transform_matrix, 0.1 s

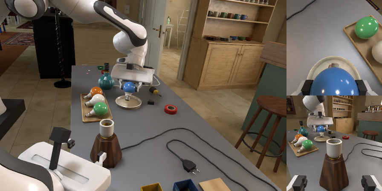R 570 -130 110, 52 86 0, 86 -52 0, 80. L 717 306 89, -22 -66 -72, -95 32 0, 59. Camera 629 -495 441, 18 89 -43, 98 -15 10
right matrix: -0.002 0.855 0.518 0.570 -0.002 -0.518 0.855 -0.130 1.000 0.001 0.003 0.110; gripper: 0.080
left matrix: -0.228 -0.949 -0.218 0.717 -0.681 0.315 -0.661 0.306 0.696 -0.002 -0.718 0.089; gripper: 0.059

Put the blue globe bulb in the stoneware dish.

right matrix: -0.002 0.855 0.518 0.570 -0.002 -0.518 0.855 -0.130 1.000 0.000 0.003 0.110
left matrix: -0.227 -0.949 -0.218 0.716 -0.682 0.315 -0.660 0.300 0.695 -0.001 -0.719 0.082; gripper: 0.054
